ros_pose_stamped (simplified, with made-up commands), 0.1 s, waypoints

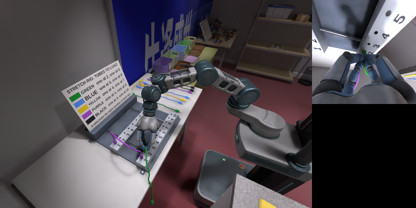R 593 365 887, -13 50 -86, -85 39 35, 5, tips 0 -11 157, 9 0 158, 0 13 160, -14 0 159. Base. Camera 384 711 1515, 31 -69 -66, -91 -42 1
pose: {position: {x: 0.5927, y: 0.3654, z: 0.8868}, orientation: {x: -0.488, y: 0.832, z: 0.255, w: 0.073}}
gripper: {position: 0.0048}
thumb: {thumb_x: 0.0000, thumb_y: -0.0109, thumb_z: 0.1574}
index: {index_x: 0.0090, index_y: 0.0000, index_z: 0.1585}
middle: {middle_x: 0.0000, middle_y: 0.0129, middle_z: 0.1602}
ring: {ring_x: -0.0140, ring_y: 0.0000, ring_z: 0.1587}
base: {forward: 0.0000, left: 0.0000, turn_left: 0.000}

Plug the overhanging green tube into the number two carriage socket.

pose: {position: {x: 0.5928, y: 0.3656, z: 0.8869}, orientation: {x: -0.488, y: 0.833, z: 0.252, w: 0.067}}
gripper: {position: 0.0000}
thumb: {thumb_x: 0.0000, thumb_y: -0.0059, thumb_z: 0.1551}
index: {index_x: -0.0011, index_y: 0.0000, index_z: 0.1536}
middle: {middle_x: 0.0000, middle_y: -0.0015, middle_z: 0.1533}
ring: {ring_x: -0.0025, ring_y: 0.0000, ring_z: 0.1534}
base: {forward: 0.0001, left: 0.0000, turn_left: 0.000}
